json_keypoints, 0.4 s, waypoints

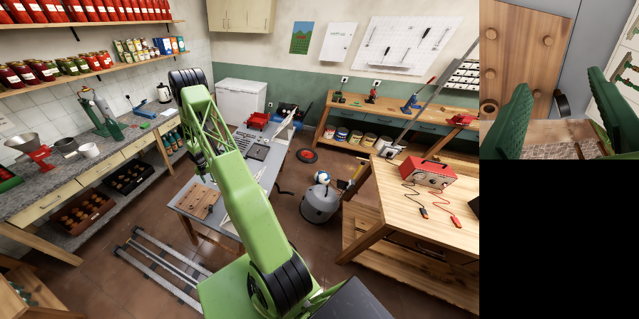R 760 -22 172, -22 -15 -96, -41 -88 23, 56. Base. Camera 12 154 1041, 65 -36 -67, -49 -87 0
{"arm": {"points": [787.1, -3.8, 287.2, 775.9, 11.6, 162.8, 744.6, -55.1, 180.5]}, "base": [0.0, 0.0, 0.000]}

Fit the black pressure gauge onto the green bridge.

{"arm": {"points": [626.1, 42.5, 252.5, 673.7, 64.7, 138.1, 632.0, 1.6, 133.6]}, "base": [0.1, -0.1, 0.000]}
